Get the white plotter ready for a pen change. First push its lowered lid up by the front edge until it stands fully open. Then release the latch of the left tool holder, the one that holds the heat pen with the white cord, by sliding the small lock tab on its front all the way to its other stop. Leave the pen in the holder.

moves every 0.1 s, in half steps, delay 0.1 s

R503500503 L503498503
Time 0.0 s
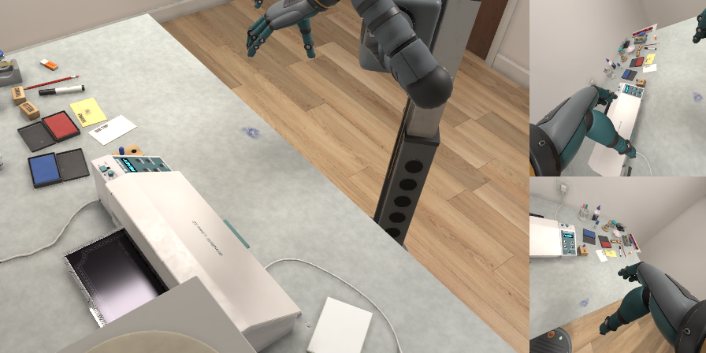C545 R518678573500600500401500514096t515488623i521606624m504606625r487607622l472604602e548623637 L516668511500600500599500486096t515512623i521394624m504394625r487393622l472396602e581655468

Lt507496501i500497499m500499500
Lt537474501i501491496m500491499r500496499
Lt558443487i503475486m500478495r499487495l497496497
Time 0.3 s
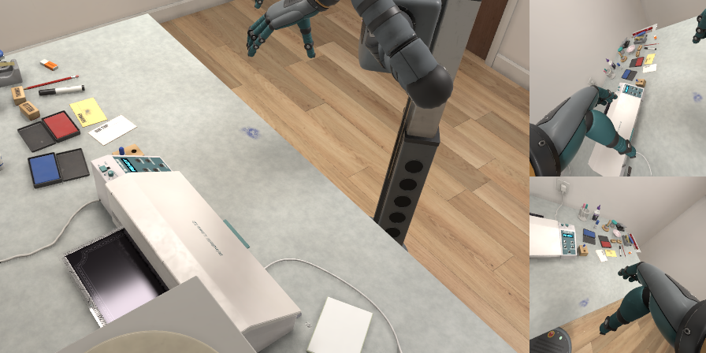C545 R518678573500600500401500514096t515488623i521606624m504606625r487607622l472604602e548623637 L516668511500600500599500486096t516511623i521394624m504394625r487393622l472396602e581655468

L503500501t551418467i505469479m500461482r497472485l494491493
Lt512411453i505470475m500464479r495469480l490484486
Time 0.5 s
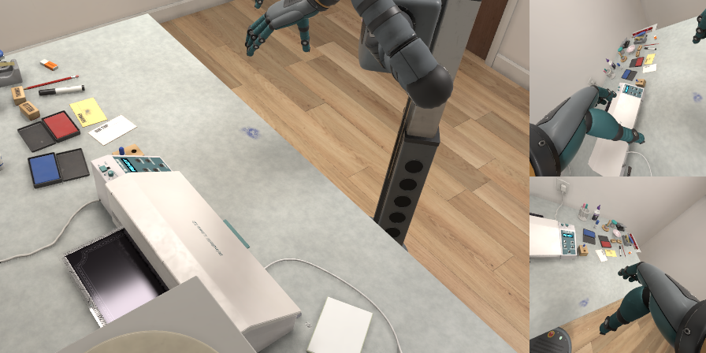C545 R518678573500600500401500514096t515488623i521606624m504606625r487607622l472604602e548623637 L516668511500600500599500486090t551490624i522386621m504384624r487388620l471395602e581655468

Lt487437463i503483483m500480487l491484485
Lt479467480i501494493m501491492r498489489l493487486
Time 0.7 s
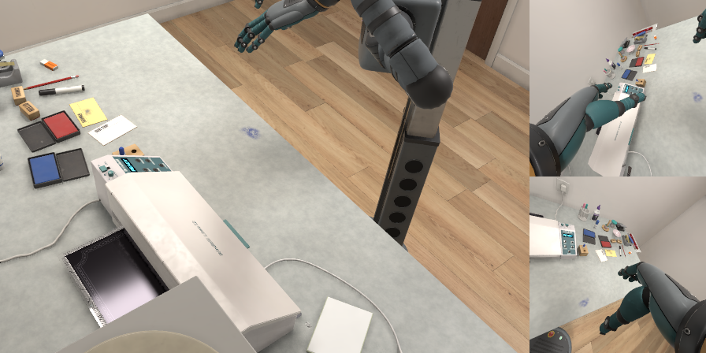C545 R518678573500600500401500514096t515488623i521606624m504606625r487607622l472604602e548623637 L516668510500600500599500486047t576418587i526361602m504352607r484362605l465386595e581655468

Lt486487493i500497496m501496496r499495495l497494493
Lt492495497
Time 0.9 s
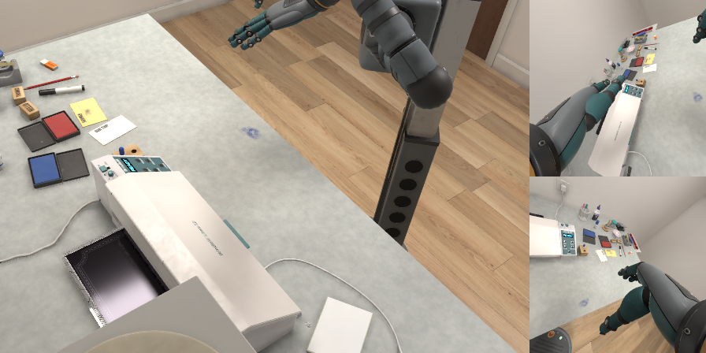C545 R518678573500600500401500514096t515488623i521606624m504606625r487607622l472604602e548623637 L516668510500600500599500486032t563402578i526359600m504350605r483358600l462380590e581655468

L493508494499498503500t496497499r500499499l499498497
L478524479499496503500r500500499
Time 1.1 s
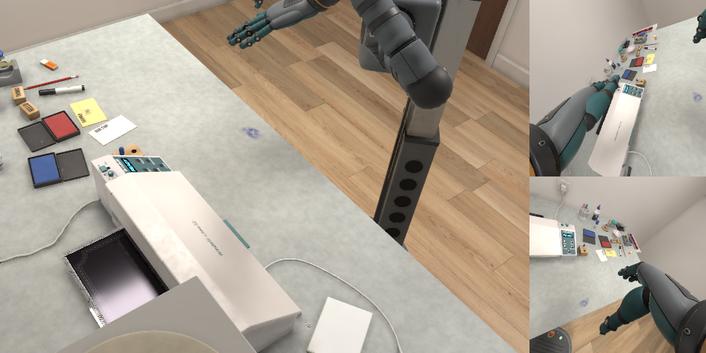C545 R518678573500600500401500514096t515488623i521606624m504606625r487607622l472604602e548623637 L516668510500600500599500486029t558397575i526359601m505347602r482355597l461379588e581655468

L465538465500494504500r500499499e494534492
L459548457499490507500i501497496r500500499e521518497
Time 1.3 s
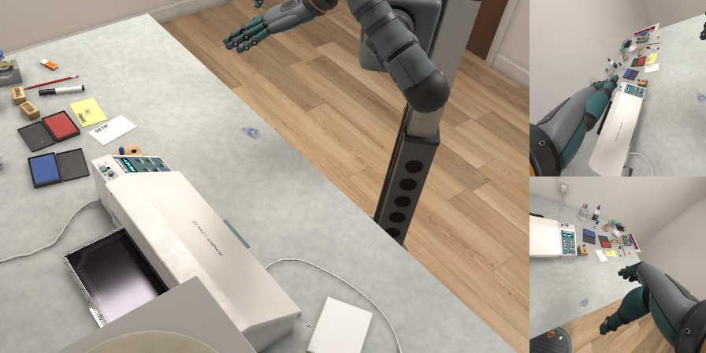C545 R518678573500600500401500514096t515488623i521606624m504606625r487607622l472604602e548623637 L514670508499600500599501487029t556396575i526359601m505347602r482355598l461379588e580658467

L458558455497488508500r500501501e534502503
L459566452495486509500r500501501
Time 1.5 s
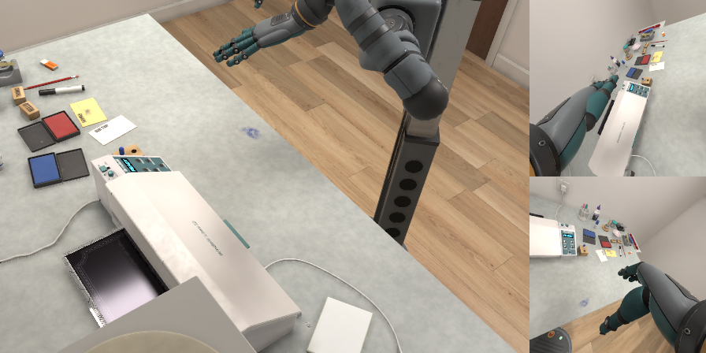C545 R518678572500600500401500514096t515488623i521606624m504606625r487607622l472604602e548623637 L508676503497600500600503491028t556396575i526359601m505347602r482354597l461379588e582660466

L460574454496486511500
L464582457497484512500
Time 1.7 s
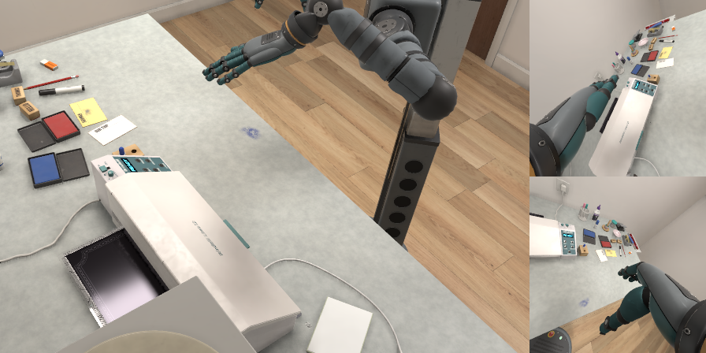C545 R518678573500600500401500514096t515488623i521606624m504606625r487607622l472604602e548623637 L502685496494600498600506497028t556396575i527359600m505347602r482355597l461379588e587660467

L472588460497482512500e520484506
L481592467497482512500
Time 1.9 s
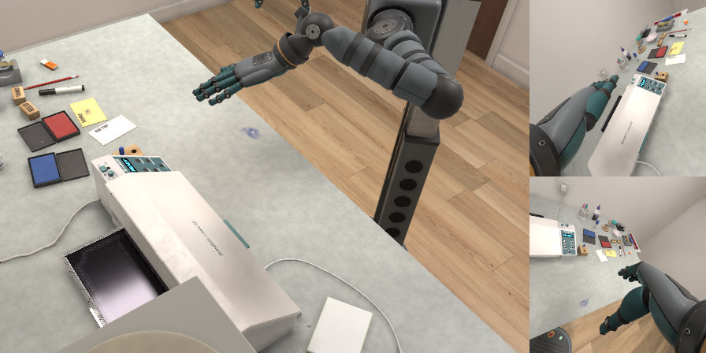C545 R518678573500600500401500514096t515488623i521606624m504606625r487607622l472604602e548623637 L499692493491600497600509502029t556396575i527359600m505347602r482355597l461379588e588660467

L492596477495482513500
L504600485495480513500
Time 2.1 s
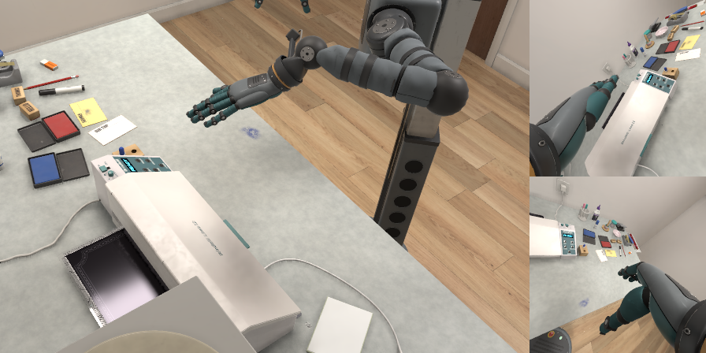C545 R518678573500600500401500514096t515488623i521606624m504606625r487607622l472604602e548623637 L496703488487599495599514508029t556396575i527359600m505347602r482355597l461379588e590658468

L514600492497480512500
L519600498497482512500
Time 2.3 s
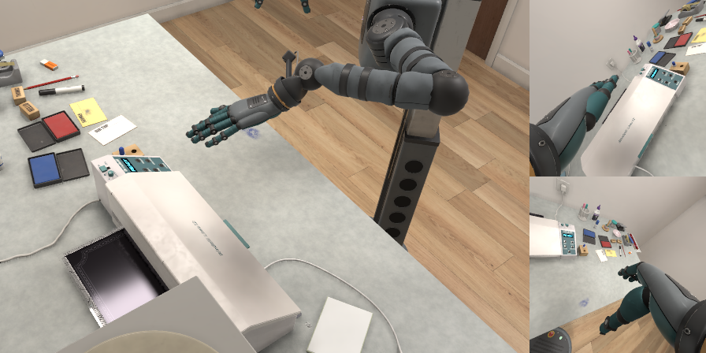C545 R518678573500600500401500514096t515488623i521606624m504606625r487607622l472604602e548623637 L496714486483598492597518516029t556396575i527359600m505347602r482355598l461379588e590658468

L526598504495482513500
L531596510497482512500
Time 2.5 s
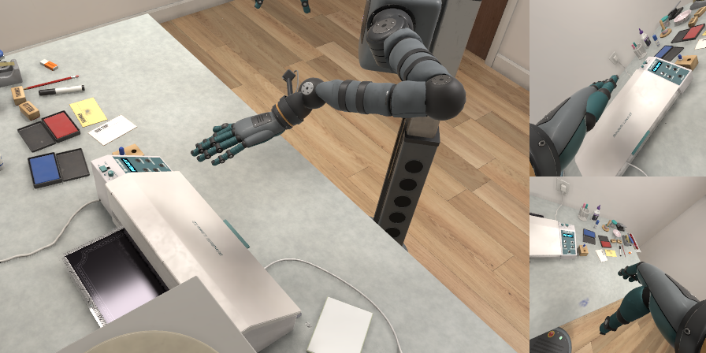C545 R518678573500600500401500514096t515488623i521606624m504606625r487607622l472604602e548623637 L498726486479597490595523522029t556396575i527359600m505347602r482355598l461379588e588661467

L534596513497482512500
L538596516497482512500
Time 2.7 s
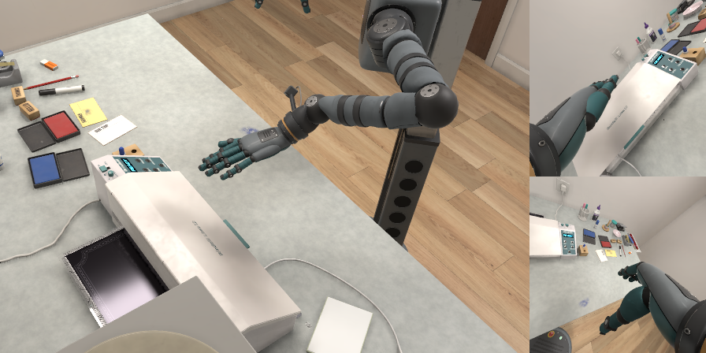C545 R518678573500600500401500514096t515488623i521606624m504606625r487607622l472604602e548623637 L501736486475596487592528528029t556396575i527359600m505347602r482355598l461379588e585665466

L540594517497482512500
L543592518496482511500
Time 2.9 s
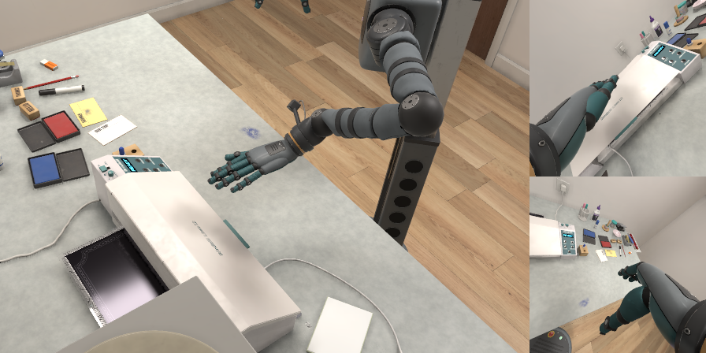C545 R518678573500600500401500514096t515488623i521606624m504606625r487607622l472604602e548623637 L504747488472595484588532534029t556396575i527359600m505347602r482355598l461379588e578670465

L543592518496482511500
L540592517496482511500
